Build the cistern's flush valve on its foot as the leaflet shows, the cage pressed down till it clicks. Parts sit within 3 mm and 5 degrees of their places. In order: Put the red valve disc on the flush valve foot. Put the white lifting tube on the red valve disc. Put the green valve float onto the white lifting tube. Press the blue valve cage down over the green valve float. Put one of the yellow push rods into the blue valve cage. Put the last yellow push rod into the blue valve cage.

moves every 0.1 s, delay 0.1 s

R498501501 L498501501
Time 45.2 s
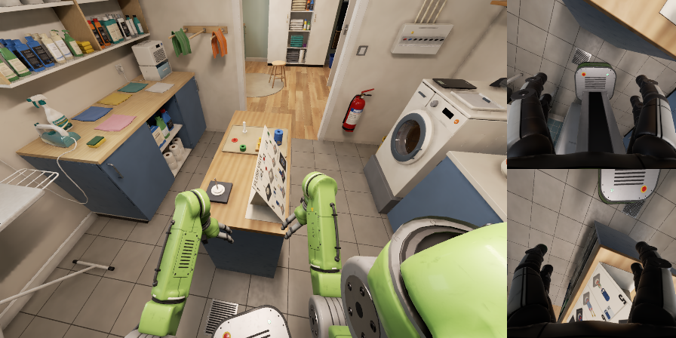C546 R543668329500600501404500474126t518426647i518574647m482574647r482426647e536632260 L456668316500600501597499526126t518574647i518426647m482426647r482574647e442623244

B500501499
B500504495
B500509490
R497501501 B500515484
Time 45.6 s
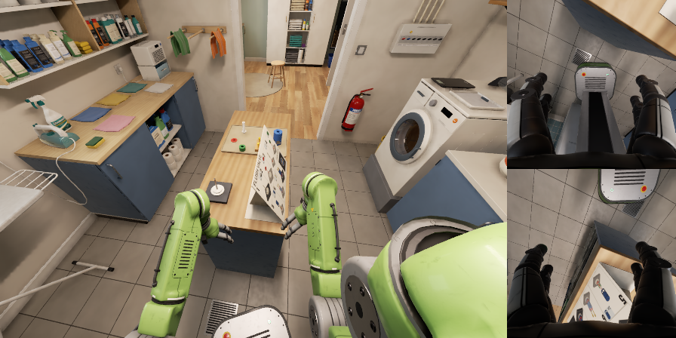C546 R543668329500600500404500474126t518426647i518574647m482574647r482426647e535632260 L456668316500600501597500526126t518574647i518426647m482426647r482574647e441623243

B500520479
B500525472
B501529466
B501534462
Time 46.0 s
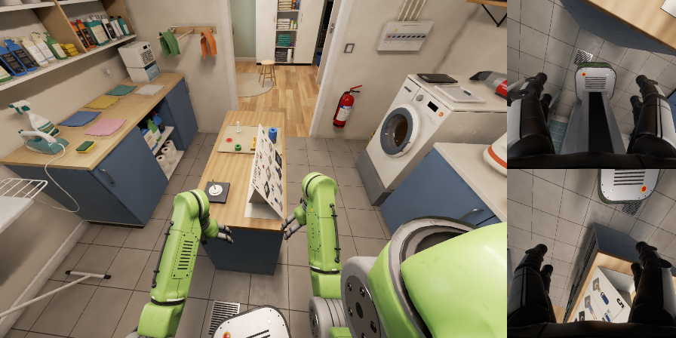C546 R543668329500600500404500474126t518426647i518574647m482574647r482426647e536632260 L455668315500600501597500526126t518574647i518426647m482426647r482574647e442623243

B501538458
B500541455
B500545450
B500549446
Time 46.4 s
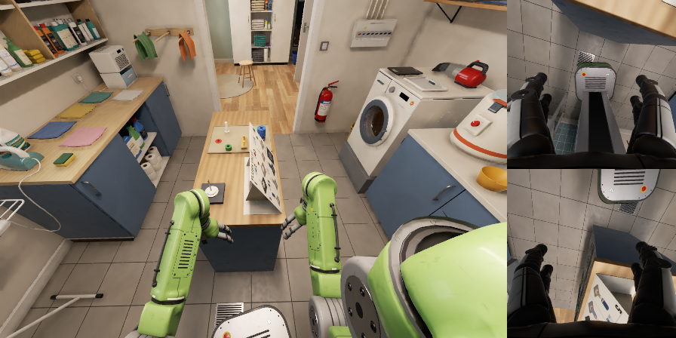C546 R543668329500600500404500474126t518426647i518574647m482574647r482426647e537632261 L456668316500600501597500526126t518574647i518426647m482426647r482574647e443623243

B501552441
B501556437
B501560434
B501563431
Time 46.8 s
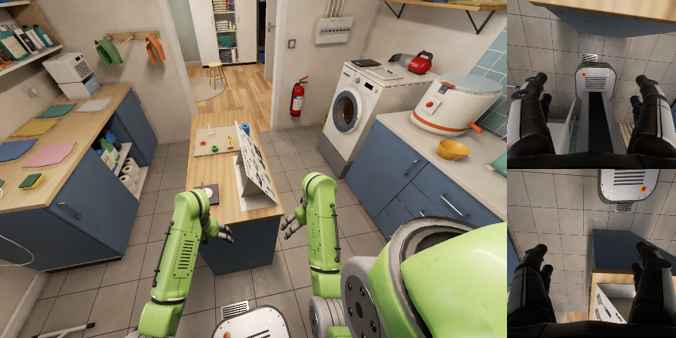C546 R543668329500600500404500474126t518426647i518574647m482574647r482426647e538632261 L456668316500600501597500526126t518574647i518426647m482426647r482574647e444623243

B502566427
B504569422
B504571420
B504572420
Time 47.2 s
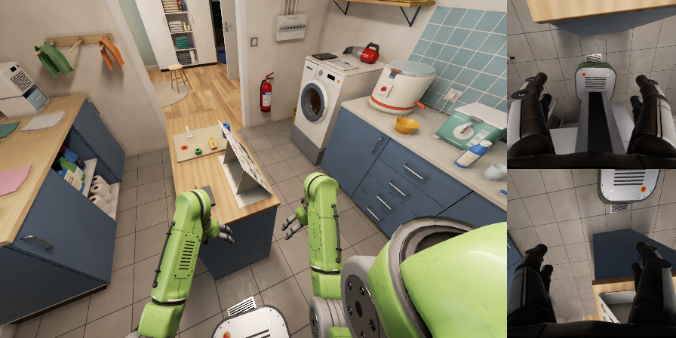C547 R547668328500600500404500473126t518426647i518574647m482574647r482426647e544632259 L459668314501600500596499526126t518574647i518426647m482426647r482574647e450622240

B504574418
B501580417
B500581411
B502577411
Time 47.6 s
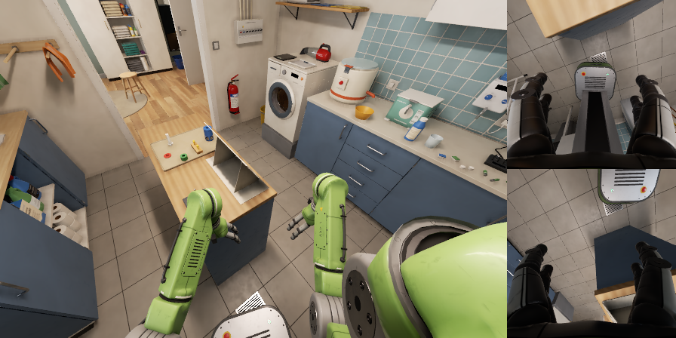C546 R555667332500600501404500474126t518426647i518574647m482574647r482426647e551633269 L468667319500600501597500526126t518574647i518426647m482426647r482574647e458623250

B506575413
B508575412
B508576412
B506576413
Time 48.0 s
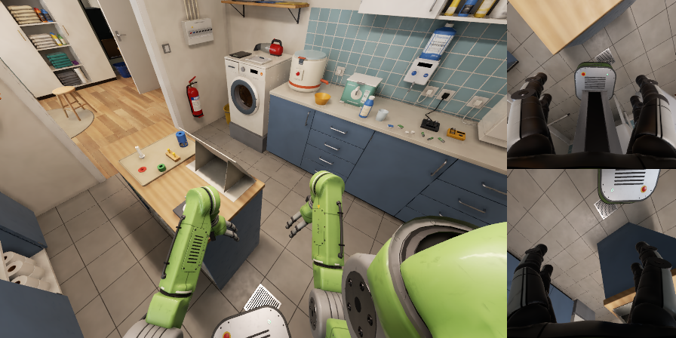C546 R553668333500600500404500474126t518426647i518574647m482574647r482426647e549633269 L465668320500600501597499526126t518574647i518426647m482426647r482574647e456623251

B505576414
L506503504 B503576415
B503574417
B504572419
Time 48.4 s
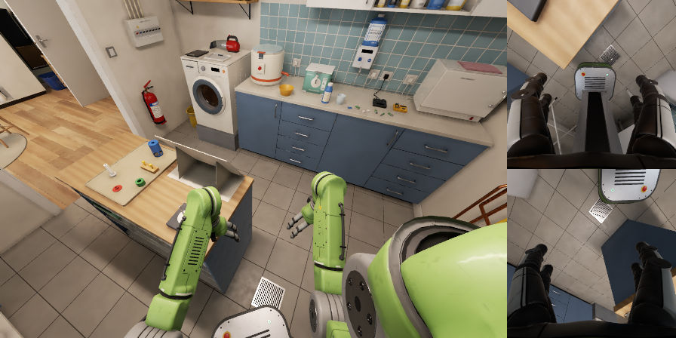C547 R552669329499600500404499474126t518426647i518574647m482574647r482426647e547632261 L465668316500600500597500526126t518574647i518426647m482426647r482574647e454622243

B503570422
L492497488 B501569424
B501567426
B501564430
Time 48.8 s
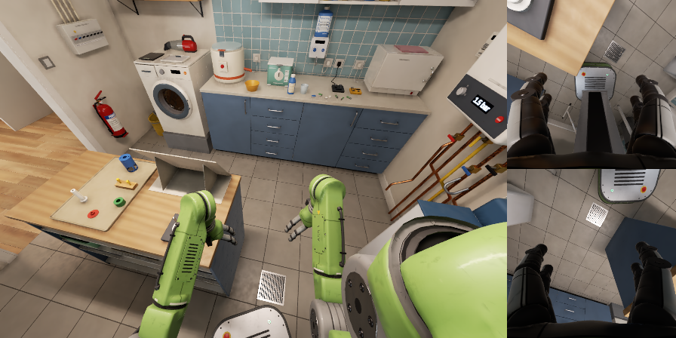C547 R550668326500600501404500473126t518426647i518574647m482574647r482426647e545632257 L463667313500600501597499526126t518574647i518426647m482426647r482574647e452622239

L502502505 B502560433
B502557436
B503553439
B502550444
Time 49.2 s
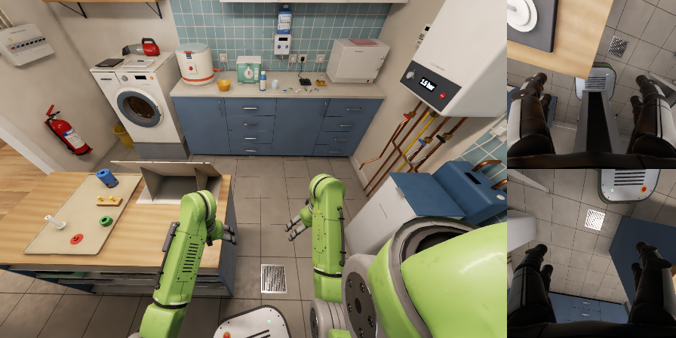C547 R550668326500600500404500474126t518426647i518574647m482574647r482426647e545632255 L463668312500600500597500526126t518574647i518426647m482426647r482574647e452622238

B501547448
B500543453
B500538457
B500533462
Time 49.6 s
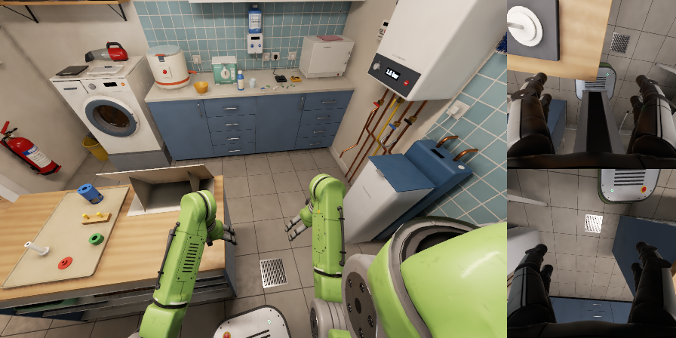C547 R550668326500600500404500474126t518426647i518574647m482574647r482426647e545632256 L463668313500600500597500526126t518574647i518426647m482426647r482574647e451622239

B500529467
B500525473
B500520478
B500515483
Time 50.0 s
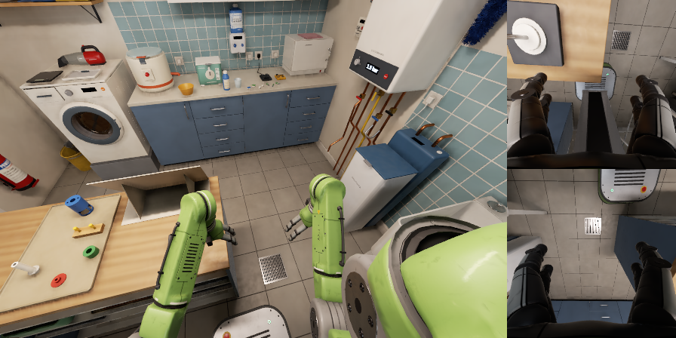C547 R550668326500600500404500474126t518426647i518574647m482574647r482426647e544632254 L463668312500600500597500526126t518574647i518426647m482426647r482574647e450622238

B499511488
B499506493
B500504498
B501506500
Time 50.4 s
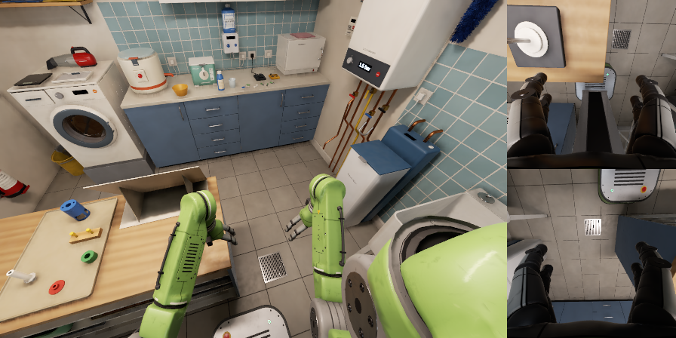C547 R550668326500600500404500474126t518426647i518574647m482574647r482426647e543632254 L463668313500600500597500526126t518574647i518426647m482426647r482574647e450622239

B501514500
B501522500
B501531500
B501538500
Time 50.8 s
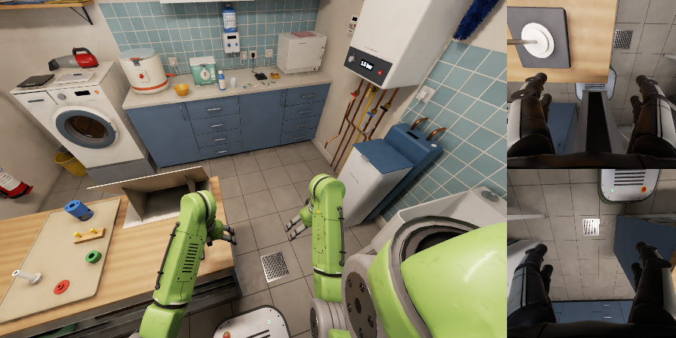C547 R549668326499600500404499474126t518426647i518574647m482574647r482426647e542631253 L461668312500600500597500526126t518574647i518426647m482426647r482574647e448622238

B501545499
B502551499
B502556499
B502560500
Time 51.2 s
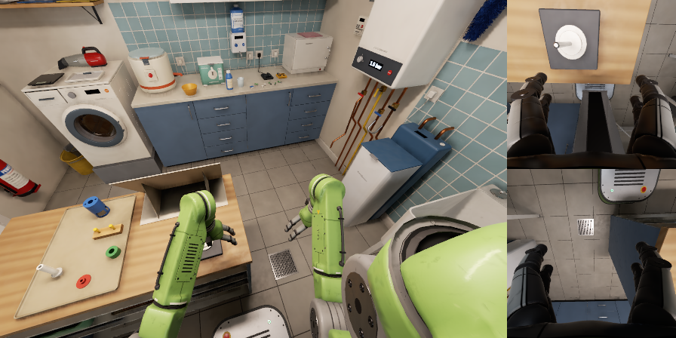C547 R549668326500600500404500474126t518426647i518574647m482574647r482426647e545632255 L462668313500600500597500526126t518574647i518426647m482426647r482574647e451622239

B502564500
B502567499
B502569499
B503571499
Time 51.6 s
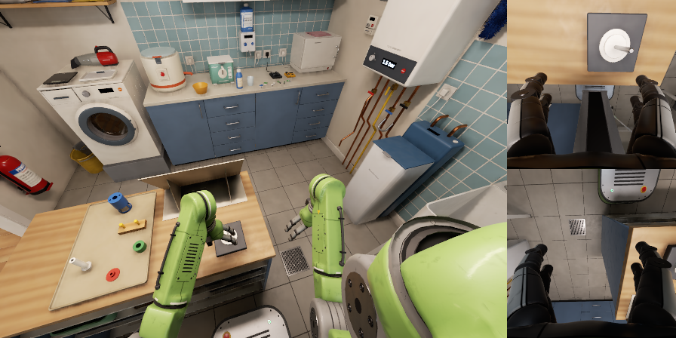C547 R550668326500600500404500474126t518426647i518574647m482574647r482426647e546632255 L462668312500600500597500526126t518574647i518426647m482426647r482574647e452622239

B503571499
B503570499
B502568499
B502566499
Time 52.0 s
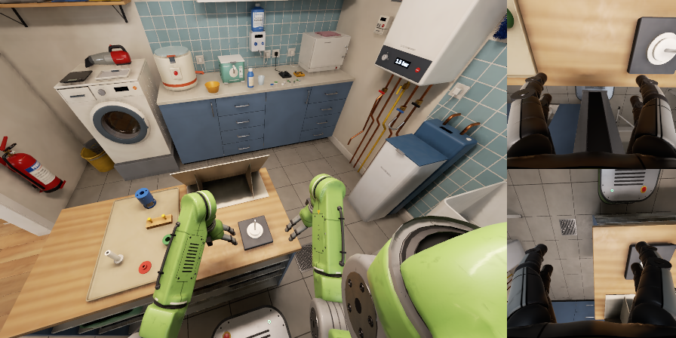C547 R550668326500600500404500474126t518426647i518574647m482574647r482426647e547632255 L463668313500600500597500526126t518574647i518426647m482426647r482574647e453622239

B502563499
B502559500
B502553500
B501546500
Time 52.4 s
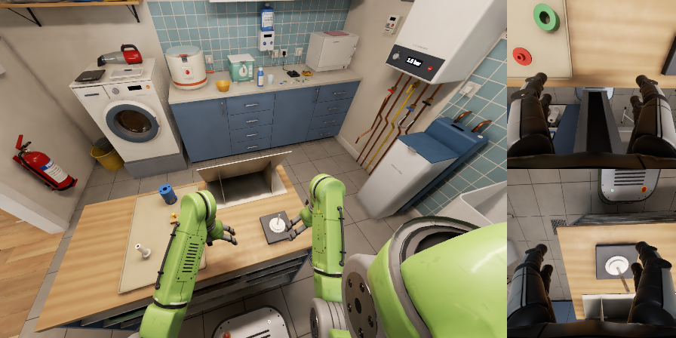C547 R550668326500600500404500474126t518426647i518574647m482574647r482426647e546632255 L463668313500600500597499526126t518574647i518426647m482426647r482574647e452622239

B501540499
B501533499
B501527500
B501519500
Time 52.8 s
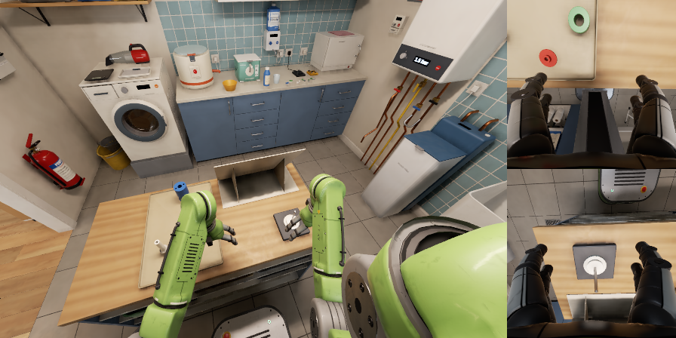C547 R550668326500600500404500474126t518426647i518574647m482574647r482426647e545632254 L463668313500600500597499526126t518574647i518426647m482426647r482574647e451622239

B501511500
B501505501
B502510507
B505522514
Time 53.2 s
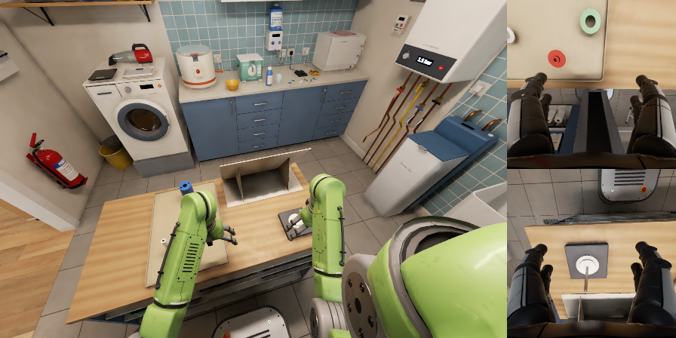C547 R550668326500600500404500474126t518426647i518574647m482574647r482426647e544632254 L463668313500600500597500526126t518574647i518426647m482426647r482574647e450622239

B508536522
B510546529
B512555534
B513561537
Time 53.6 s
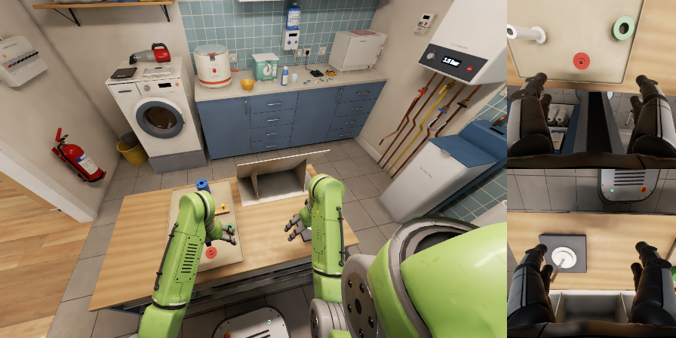C547 R548668326500600500404500474126t518426647i518574647m482574647r482426647e543631253 L461668312500600500596500526126t518574647i518426647m482426647r482574647e449622238

B513564539
B513562539
B512558537
B511551533
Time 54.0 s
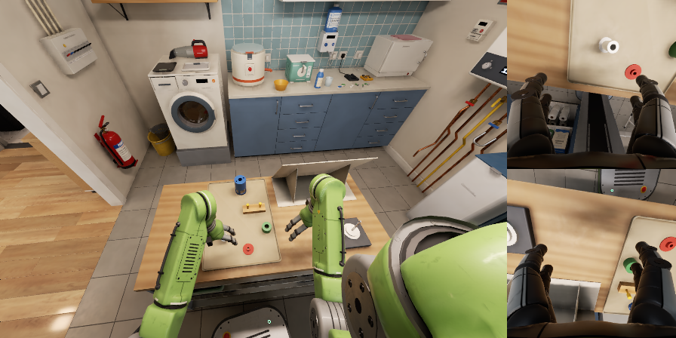C547 R551668326500600500404500474126t518426647i518574647m482574647r482426647e547631253 L463668312500600500597499526126t518574647i518426647m482426647r482574647e454622239

B509543527
B507532520
B504519512
hold
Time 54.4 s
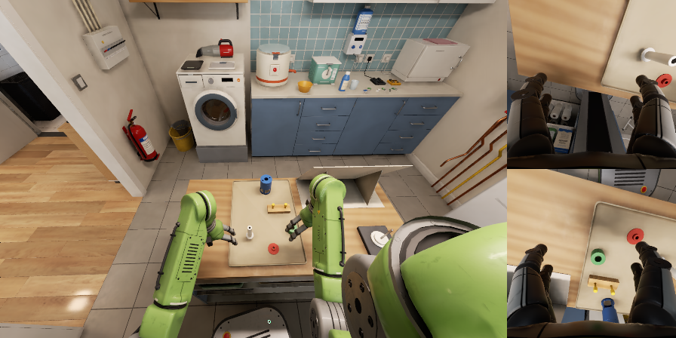C547 R551668326501600500404501474126t518426647i518574647m482574647r482426647e546632254 L464668312501600500597499526126t518574647i518426647m482426647r482574647e452622239

hold
hold
hold
hold
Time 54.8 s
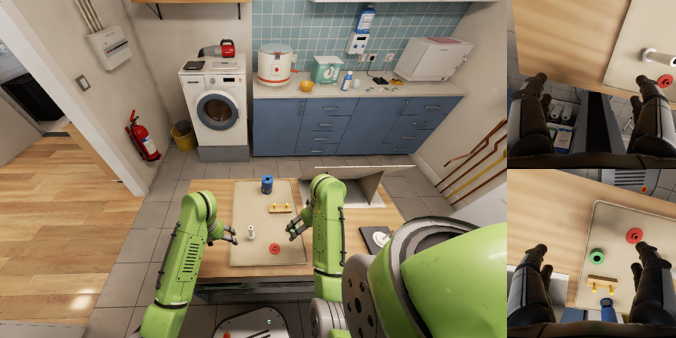C547 R550668326500600500404500474126t518426647i518574647m482574647r482426647e541632254 L462668312500600500597500526126t518574647i518426647m482426647r482574647e448622238

hold
hold
hold
hold
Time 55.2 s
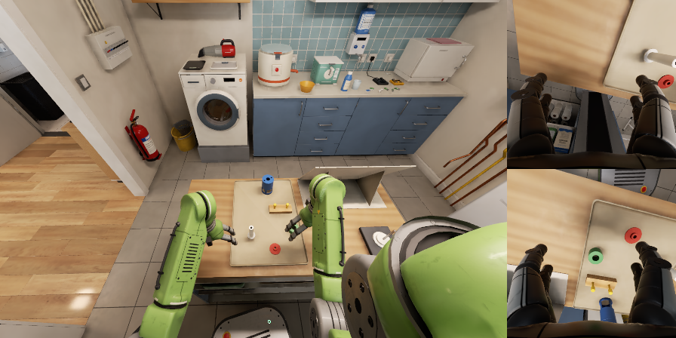C547 R550668326500600500404500474126t518426647i518574647m482574647r482426647e543632254 L463668313500600500597500526126t518574647i518426647m482426647r482574647e450622238

hold
R491500503t500504500i500496500m500496500r500504500 L491501502500497500500
R478500507t500510500i500490500m500490500r500510500 L479503505500493500500
R463501509500499500500t500512500i500489500m500489500r500511500e500500509 L465505511500489500500
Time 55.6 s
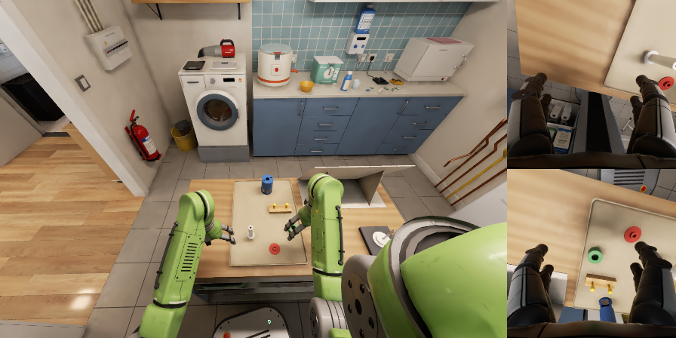C547 R547668327500600500404500474126t518429647i518571647m482571647r482429647e542632254 L460668313500600500596500529126t518574647i518426647m482426647r482574647e448622239

R454502506t500510500i500489500m500489500r500511500e499498507 L457505515500486500500
R452505494t500507500i500489500m500489500r500511500e500499497 L453503518500485501500
R456510481500499501500t500505500i500489500m500489500r500511500e503500484 L455502517500486501500
R465519472t500505500i500489500m500489500r500511500e506503477 L464500513500489501500
